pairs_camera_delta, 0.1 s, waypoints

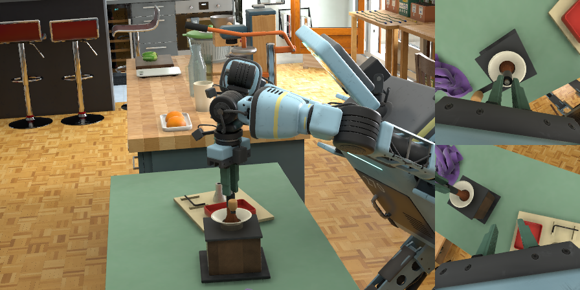R 17 7 1992, -24 97 -10, -72 -11 69, 40. L 31 108 1789, 4 95 30, 65 -25 71, 18. Base. Camera 1626, -4 -95 -30

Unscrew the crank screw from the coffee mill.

R: position x=+3 y=-3 z=-5 rotation rx=+0.9 ry=-6.8 rz=+1.8 | L: position x=+0 y=-1 z=+0 rotation rx=-0.5 ry=+0.6 rz=+0.1 grip=+1 | base forward=+0 left=+0 turn_left=+0.0
